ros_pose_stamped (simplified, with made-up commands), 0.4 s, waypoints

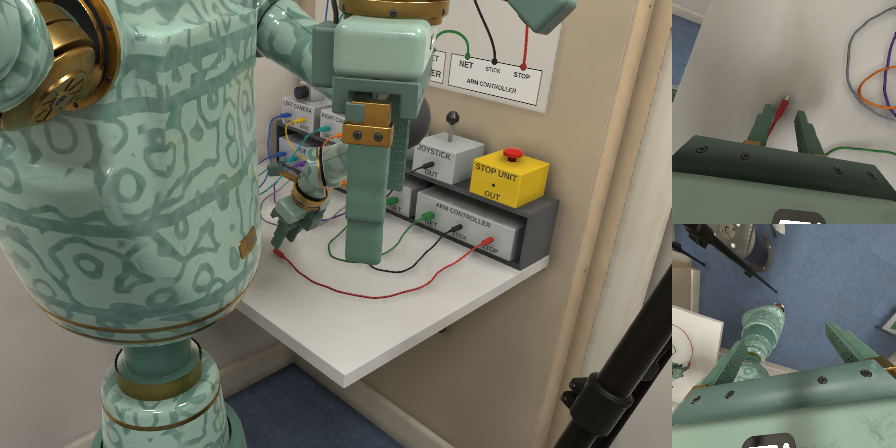R 349 -298 451, 0 0 -100, 0 -100 0, 110. L 75 407 44, -43 23 -87, 47 88 0, 32. Base. Camera 393 -671 611, -17 89 -43, 98 21 4
right_pose: {position: {x: 0.3490, y: -0.2983, z: 0.4511}, orientation: {x: 1.000, y: 0.000, z: 0.001, w: 0.001}}
right_gripper: {position: 0.1100}
left_pose: {position: {x: 0.0745, y: 0.4072, z: 0.0444}, orientation: {x: -0.237, y: -0.939, z: -0.059, w: 0.244}}
left_gripper: {position: 0.0319}
base: {forward: 0.0000, left: 0.0000, turn_left: 0.000}

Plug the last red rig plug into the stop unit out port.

right_pose: {position: {x: 0.3490, y: -0.2977, z: 0.4513}, orientation: {x: 1.000, y: 0.000, z: 0.001, w: 0.001}}
left_pose: {position: {x: 0.0719, y: 0.4027, z: 0.0330}, orientation: {x: -0.227, y: -0.937, z: -0.062, w: 0.256}}
base: {forward: 0.0001, left: 0.0001, turn_left: 0.000}
